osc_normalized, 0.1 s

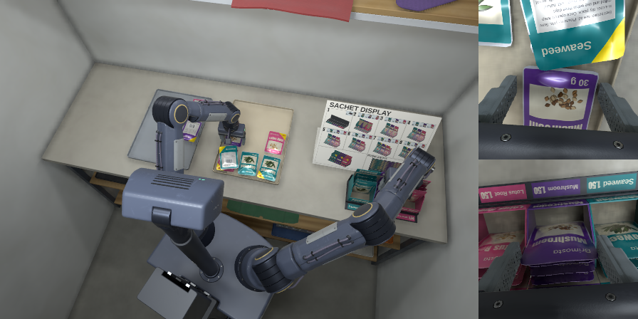R 559 -449 138, -4 -1 -100, -31 95 0, 79. L 498 228 25, 0 0 -100, -33 94 0, 86. Base. Camera -93 -231 1305, 36 27 -89, 51 -86 -5

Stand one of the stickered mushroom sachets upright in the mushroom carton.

[0.002, 0.001, -0.034, 0.000, 0.000, 0.000, -0.41, -0.003, 0.002, -0.005, 0.000, 0.000, 0.000, -0.56, 0.000, 0.000, 0.000]
